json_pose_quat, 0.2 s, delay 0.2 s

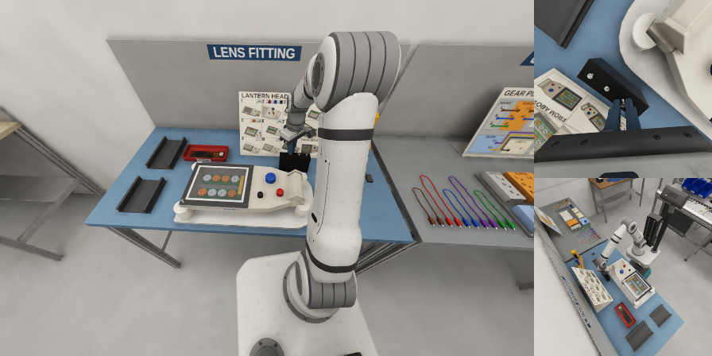R 570 -51 105, 1 0 -100, -56 83 0, 8. Base. Head -8 51. Camera -1 139 641, 62 -9 -78, -14 -99 0
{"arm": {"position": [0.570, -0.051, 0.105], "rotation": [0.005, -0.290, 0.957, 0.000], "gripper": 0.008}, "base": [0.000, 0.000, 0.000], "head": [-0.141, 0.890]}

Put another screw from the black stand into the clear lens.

{"arm": {"position": [0.568, 0.029, 0.125], "rotation": [0.004, -0.291, 0.957, 0.000], "gripper": 0.000}}
